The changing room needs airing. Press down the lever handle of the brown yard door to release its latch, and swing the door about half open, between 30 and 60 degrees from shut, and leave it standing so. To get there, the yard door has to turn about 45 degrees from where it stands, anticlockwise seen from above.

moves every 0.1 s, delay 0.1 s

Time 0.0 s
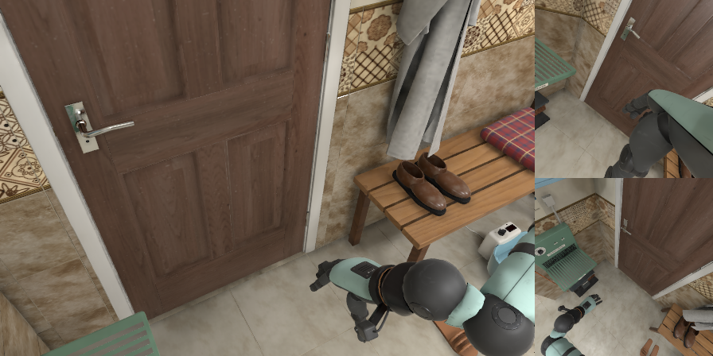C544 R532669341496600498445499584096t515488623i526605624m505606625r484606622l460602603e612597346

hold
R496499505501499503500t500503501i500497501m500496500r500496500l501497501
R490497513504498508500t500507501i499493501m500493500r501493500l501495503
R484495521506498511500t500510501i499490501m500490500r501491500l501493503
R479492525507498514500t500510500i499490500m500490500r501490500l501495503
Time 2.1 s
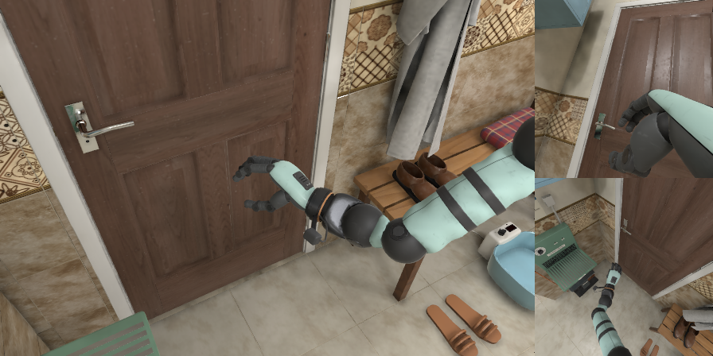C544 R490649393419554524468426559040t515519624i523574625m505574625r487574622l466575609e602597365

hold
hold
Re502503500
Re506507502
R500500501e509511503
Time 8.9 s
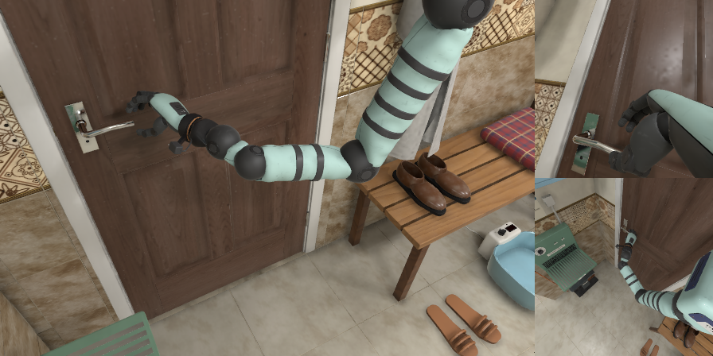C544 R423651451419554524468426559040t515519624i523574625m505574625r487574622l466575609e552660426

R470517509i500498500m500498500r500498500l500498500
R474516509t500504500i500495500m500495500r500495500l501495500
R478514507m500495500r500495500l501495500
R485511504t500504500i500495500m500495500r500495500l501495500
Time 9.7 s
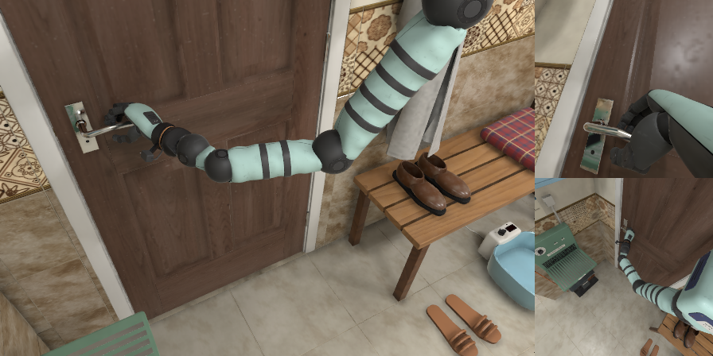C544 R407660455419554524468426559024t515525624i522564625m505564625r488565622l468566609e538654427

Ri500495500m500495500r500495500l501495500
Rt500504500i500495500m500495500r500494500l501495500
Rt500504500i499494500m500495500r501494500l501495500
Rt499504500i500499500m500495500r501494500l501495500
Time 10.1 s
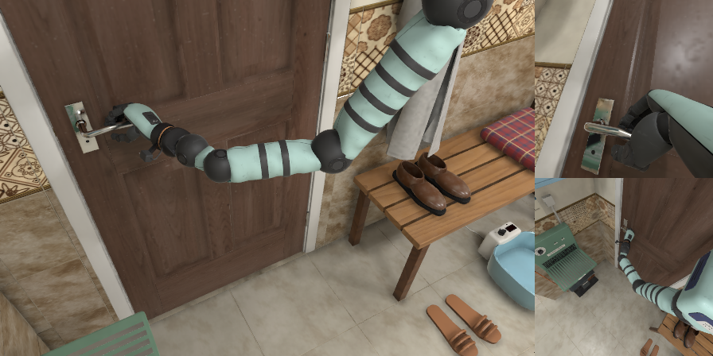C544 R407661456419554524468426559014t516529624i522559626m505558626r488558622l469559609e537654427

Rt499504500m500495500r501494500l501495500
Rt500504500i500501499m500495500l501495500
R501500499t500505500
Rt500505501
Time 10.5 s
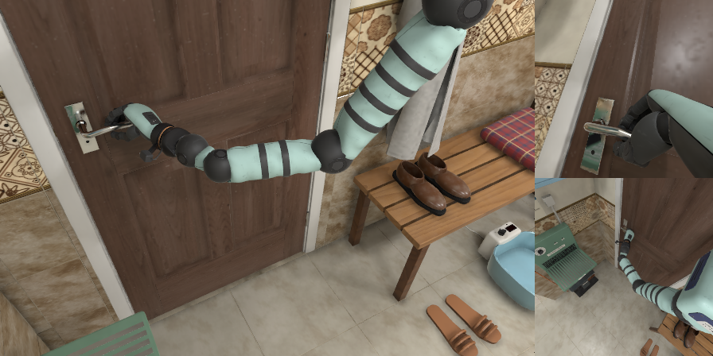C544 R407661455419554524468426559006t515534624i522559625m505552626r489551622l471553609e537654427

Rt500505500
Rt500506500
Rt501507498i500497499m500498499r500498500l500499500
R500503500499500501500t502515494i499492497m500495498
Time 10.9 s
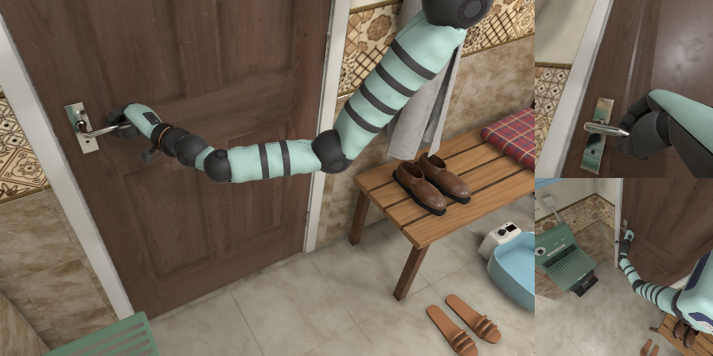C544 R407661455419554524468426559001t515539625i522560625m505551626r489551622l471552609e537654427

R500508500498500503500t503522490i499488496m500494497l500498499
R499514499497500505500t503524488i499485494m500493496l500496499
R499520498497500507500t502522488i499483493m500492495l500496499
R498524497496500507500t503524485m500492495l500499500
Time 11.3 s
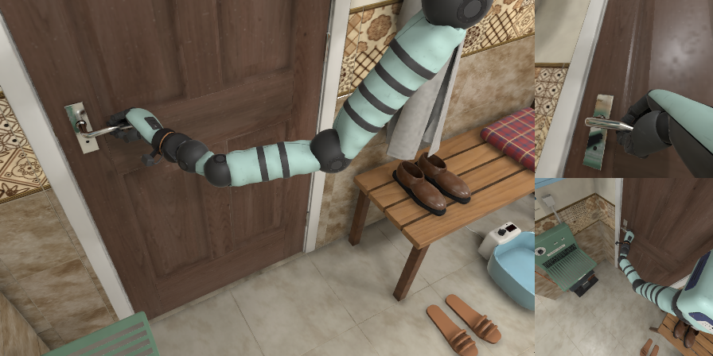C544 R406664456416550523473426561000t516550621i521558625m505548624r489549622l471550609e537653427

R496526495496500507500t504526483i498480491m500491495
R495523494496500507500t504527482m500491495
R496519494497500505500t504525483i498479490
R498514495499500503500t504524485i498478490l500499500
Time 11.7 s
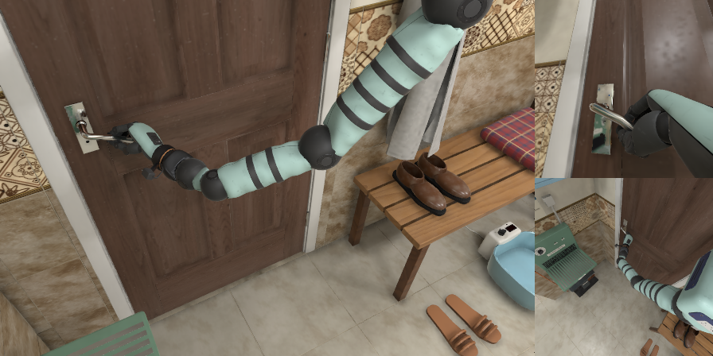C544 R404673455411541520481427566000t516553619i522559625m505547623r489549622l472549609e531650425

R500507496t504524484l500499500
Ri498479491
Rl500501500
hold
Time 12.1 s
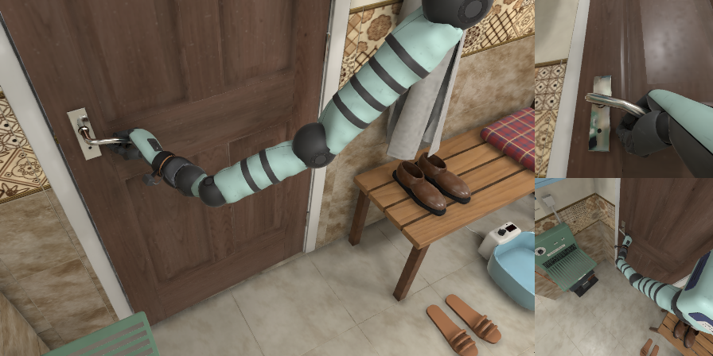C544 R404676453410540520482427566000t516554619i521558625m505547623r489549622l472548609e527647424

Rr500502500l499502500
R500500499499499500500l499501500
R503500495t504522486i498481491m500493496
R508500489500498500500t502514491i499486494m500495498
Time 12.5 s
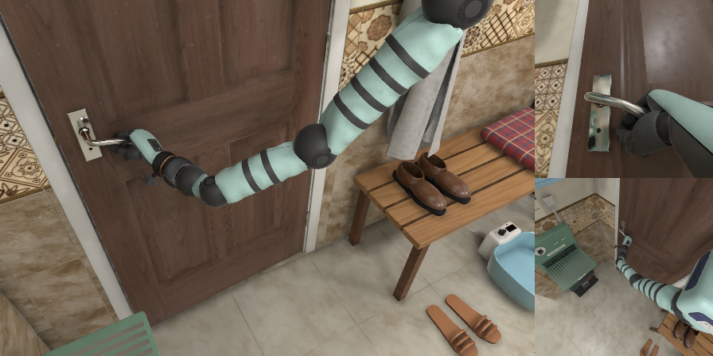C544 R404676453410540519482428567000t516554619i521558625m505547623r489550622l471550609e528648424

R511500482501496500500t501506496i499490497m500497499r500499500
R518501476501495500500t500498499i500495499m500499500l500501500
R522500471501494500500t498491502i500499500m500502501
R527496469501494499500t498490503i500500501l500501500
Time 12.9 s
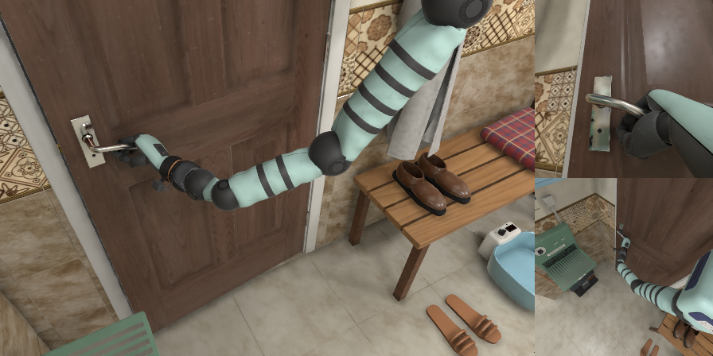C544 R409675445410541514477428565000t517550619i521559625m505546624r489550622l471551609e536653424

R532490470503493497500l500501500
R534485470505492495500i500499500l500501500
R536481471506492494500l500501500
R535478472507492495500l500502500
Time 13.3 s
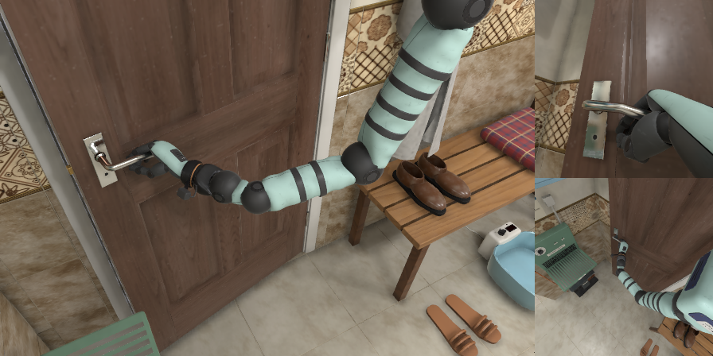C544 R423670431411546506465427558000t517546620i522559626m505547624r489549622l471552609e555661425

R534479472507491497500i500499499
R533484473506491499500m500503501r500501500
R533490473505491502500t498488502i500499500m500504502
R534496473504490504500t498489502i500497500r500501500l500499501
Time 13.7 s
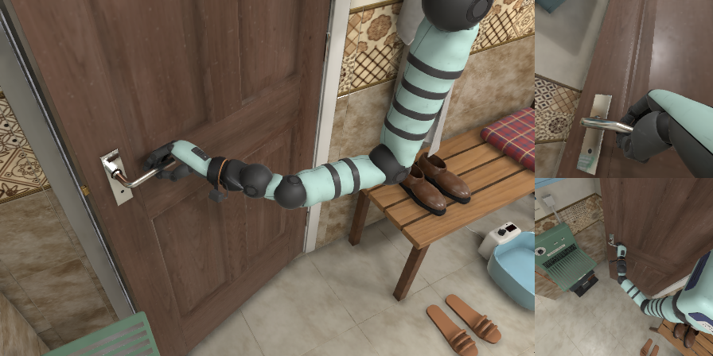C544 R439663419413550499455423546000t516545621i521558625m505547624r489550622l471553609e571664428

R534499474502490504500t498489501i500496500
R535500475502490505500t500500499m500498499r500499500l501497500
R537501475502490506500t502519493i499486495m500494497r500498500l501497500
R538502476502490506500t505533484i498480490m500490494
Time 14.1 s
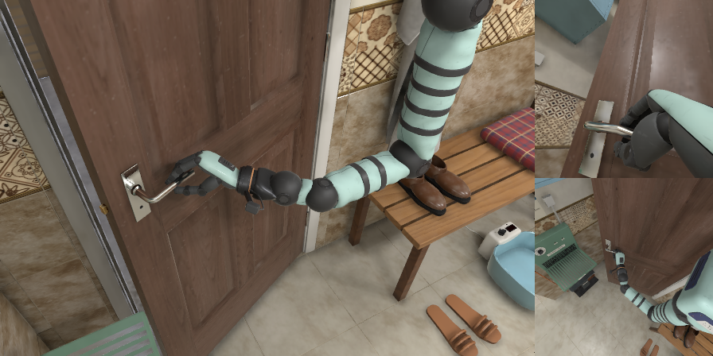C544 R454662407411544488455418536003t515535622i521558626m505549625r489550622l471551609e585665434

R538502478502489505500t505532483i498480490m500490495
R538500480501489505500m500491495
R538499482501490506500t504525486m500490495r500499500l500499500
R538499483501490506500t504525485i499482491r500498500l500498500
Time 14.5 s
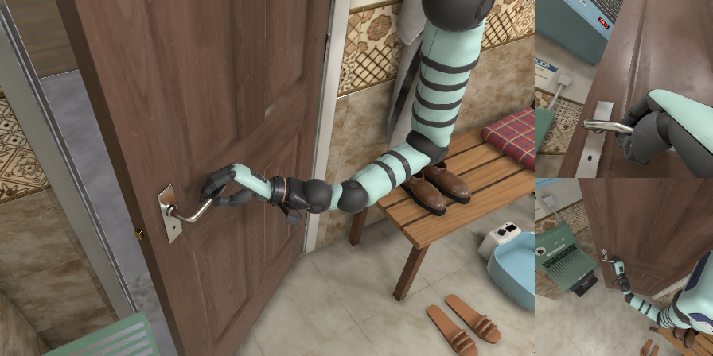C544 R471662397411537475456414526000t515547619i521553624m505547624r489548622l471550610e596663444

R539499483501490505500t505526485m500489494
R539499485501490504500
R537499487501491503500t505526485
R533499490500492503500i498481491
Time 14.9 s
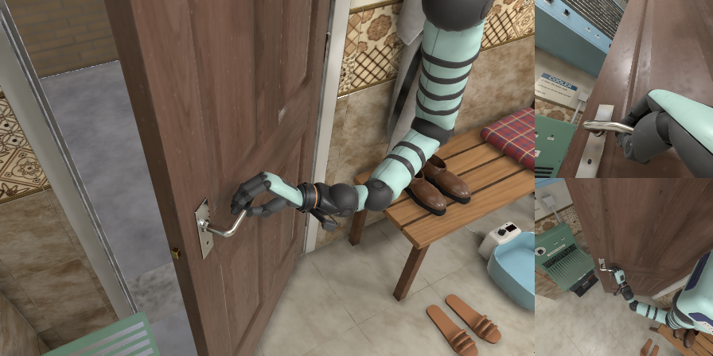C544 R488662390413532463459411519000t516547619i521553624m505546624r489547622l472548610e602660455

R529499492500493502500t504527485
R525499493500495501500
R521499495500496501500t504527484i498480490m500489494
R517499496500496501500t502514493i499489495m500494497
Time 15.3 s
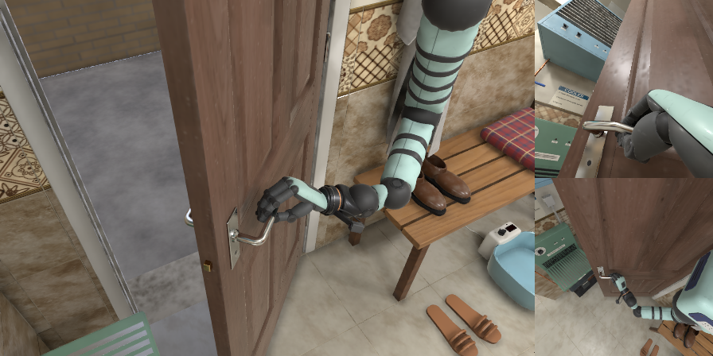C544 R501662385416529455460409515000t516547620i521553625m505546624r489547622l472548610e598657467

R513499497500497500500t500500499i500499500m500500499
R509499498t500499500i500501500m500500499r500501500l500501500
R506500499501499499500m500501500
R503500499t500500499m500501500r500502500l500502500
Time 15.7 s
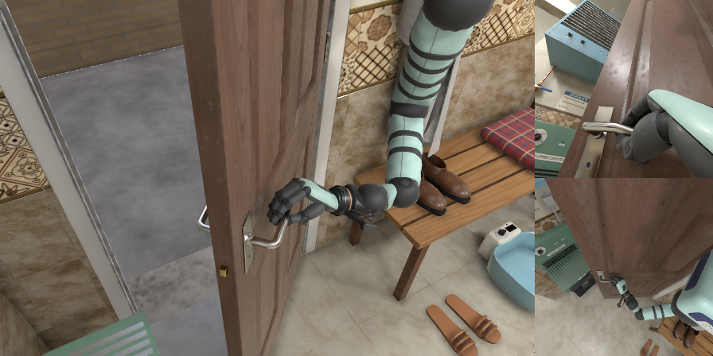C544 R506662384417529452460409514000t516545620i521555625m505547624r489547622l472548610e591656472

R501500500500499500500t500499500i500501500m500501500r500502500l500502500
Rt499495501i500504500m500505500r500506500l499505500
Rt499487503i501508500m500512501r499507499l498510500
Rt499482504i501511500m500514501r499516500l496520501
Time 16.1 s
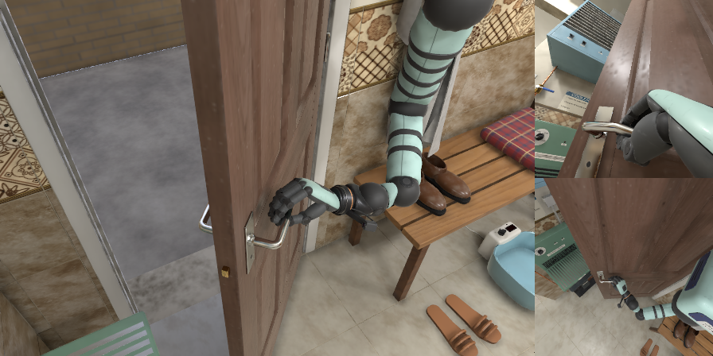C544 R507662384418529451460409513000t516543620i521558625m505551625r489551622l471552610e590655473

Rt500481503i501512500m500516500r498517500l497513500
R501500500t500484502i501512500m500515500r498518501l497513499
R503499501t500486501i501511500m500514500r499514500l498509499
R505497503t500492500i501506500m500509500l498509500
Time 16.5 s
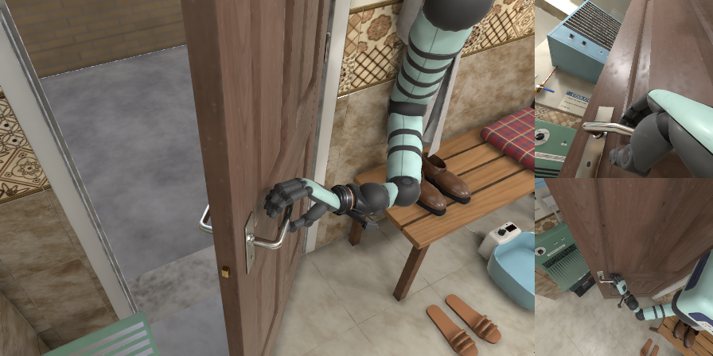C544 R507661384418529451460409513037t515520624i523573625m505571625r487572622l467571609e590655473

R507495504t500497500
R509494505t500501500
R510494506
R509494506
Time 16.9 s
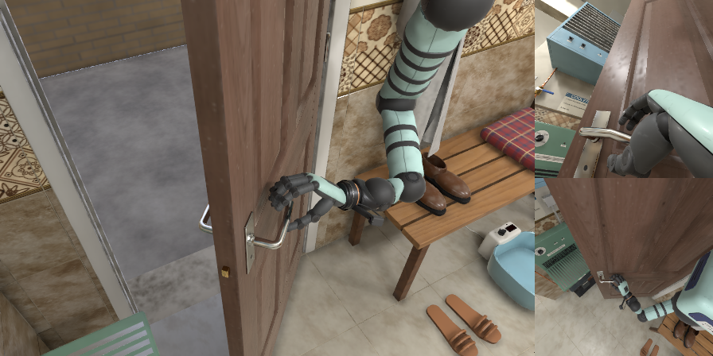C544 R511659386418529451460409513047t515515624i523577625m505577625r486578621l465578610e583654476

R505496503
hold
hold
hold
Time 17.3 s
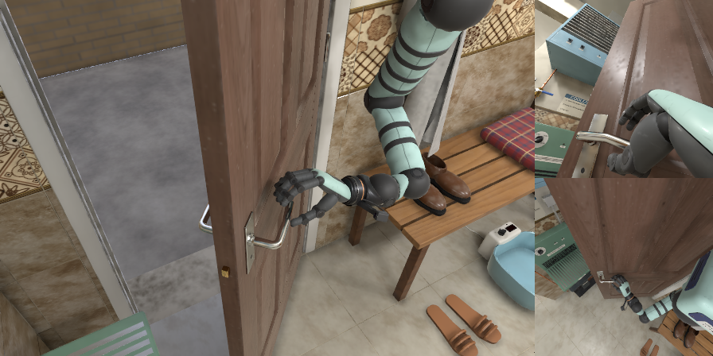C544 R513658387418529451460409513046t515516624i523577625m505577625r486578621l465578610e576653478

B499498500
B496489500
B492474500
B489460500
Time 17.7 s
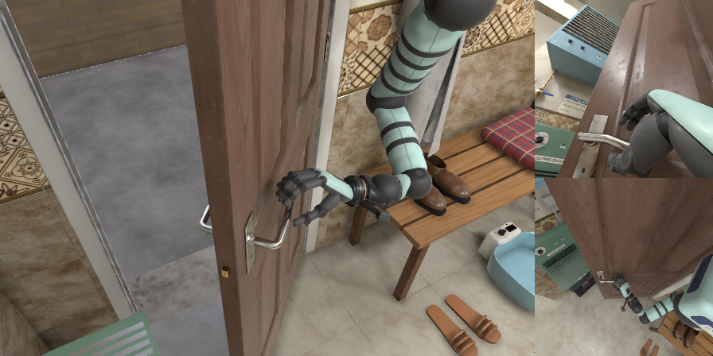C544 R515658388418529451460409513046t515516624i523577625m505577625r486578621l465578610e578653478

B487452500
B486452500
B488459500
B492471501
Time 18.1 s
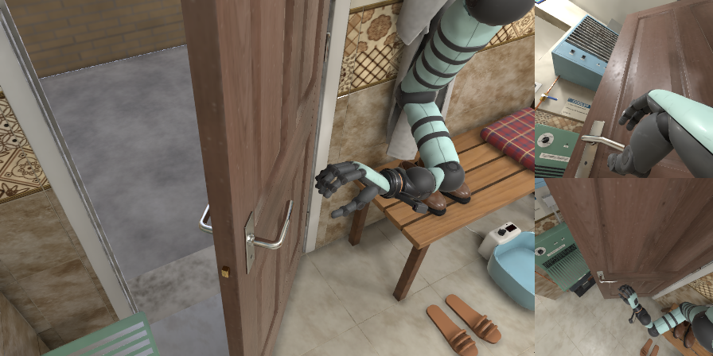C544 R537658394418529451460409513046t515516624i523577625m505577625r486578621l465578610e597653483

B496486501
hold
hold
hold
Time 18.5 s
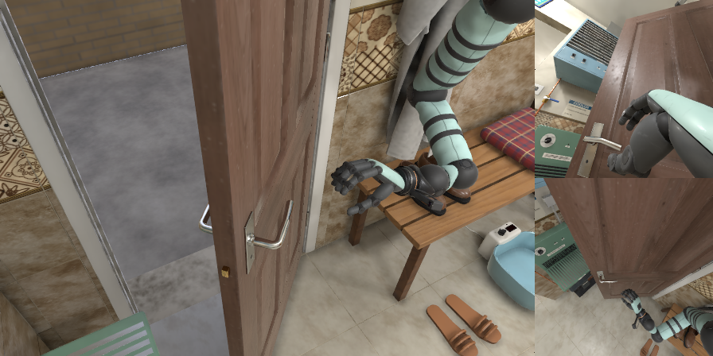C544 R542658395418529451460409513046t515516624i523577625m505577625r486578621l465578610e605653485

hold
hold
hold
hold
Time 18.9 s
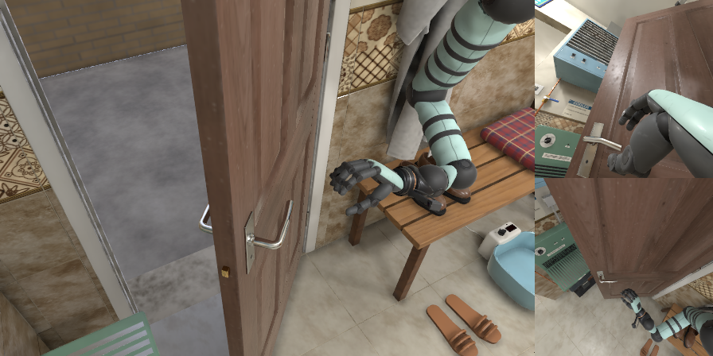C544 R542658395418529451460409513046t515516624i523577625m505577625r486578621l465578610e605653485

hold
hold
hold
hold
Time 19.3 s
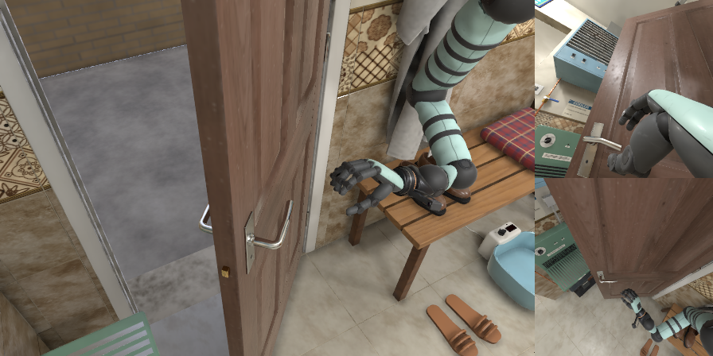C544 R542658395418529451460409513046t515516624i523577625m505577625r486578621l465578610e605653485

done
